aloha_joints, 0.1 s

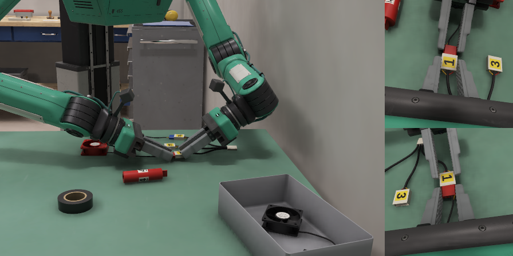R joints -10 52 -25 110 -87 21 -59, 471 -240 16, 56 69 -45, 77 -64 -1, 20. L joints 39 -9 -48 55 77 -85 91, 500 -205 22, -51 -63 -58, -78 63 0, 23. Torso joints 762. Base. Camera 1173 -978 394, -62 73 -30, 76 65 2
[0.684, -0.150, -0.837, 0.952, 1.351, -1.491, 1.587, 0.21, -0.175, 0.905, -0.438, 1.917, -1.525, 0.371, -1.022, 0.18, 0.762, 0.000, 0.000, 0.000]

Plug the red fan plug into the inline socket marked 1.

[0.675, -0.160, -0.837, 0.950, 1.358, -1.486, 1.583, 0.00, -0.151, 0.887, -0.445, 1.904, -1.513, 0.390, -1.041, 0.00, 0.762, 0.000, 0.000, 0.000]
